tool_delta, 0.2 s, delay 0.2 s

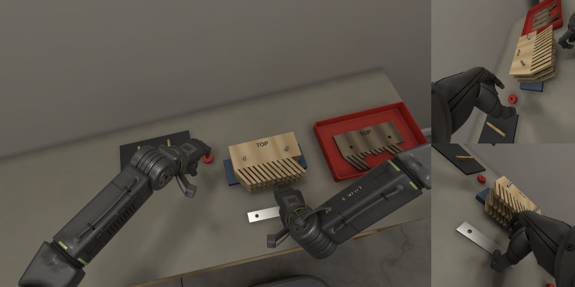R 85 754 162, -6 100 -1, -18 0 98, 32, tips 13 9 93, 13 70 94, 5 37 62, -8 34 55, -18 32 50. L -114 663 262, 0 100 0, -55 0 -83, 30, tips 12 -10 104, 12 -68 106, 6 -36 62, -8 -34 55, -18 -33 50. Base. Camera 814, -10 90 43, 99 11 0

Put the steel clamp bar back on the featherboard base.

R498500530500494500495t500503498i499496498m500500501r500499500l501500500 L500500500500500500501t500500500i500500500m500500500l501500499 B500500500
